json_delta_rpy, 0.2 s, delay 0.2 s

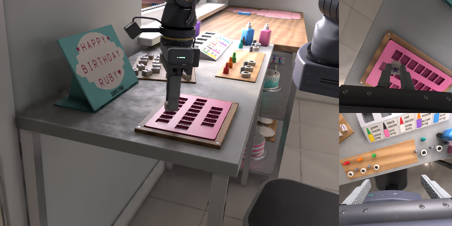R 365 -95 270, 0 0 -100, 0 -100 0, 110. L 324 620 58, 0 0 -100, 60 -80 0, 19. Camera 16 1236 322, 42 -82 -39, -88 -48 6

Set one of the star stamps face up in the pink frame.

{"left": {"position": {"x": 3.9, "y": 1.8, "z": -3.8}, "rotation": {"roll": 0.4, "pitch": 0.1, "yaw": -7.3}, "grip": 0.12}}
